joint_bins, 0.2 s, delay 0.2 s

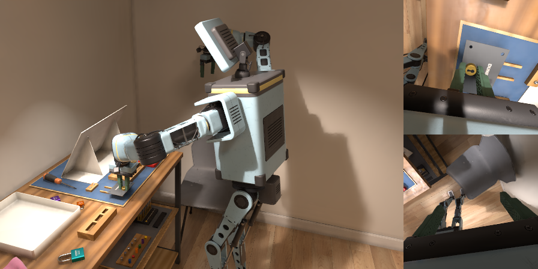R joints -15 137 32 92 131 -87 24, 436 -362 1259, 0 0 -100, 0 -100 0, 110. L joints 78 82 -89 110 -101 70 -45, 352 464 904, 1 0 -100, 96 28 1, 21. Torso joints 506. Base. Camera -604 1348 1728, 48 -78 -40, -84 -54 3

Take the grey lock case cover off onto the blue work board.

128 128 128 128 128 128 128 255 126 128 127 126 127 125 127 0 128 128 128 128
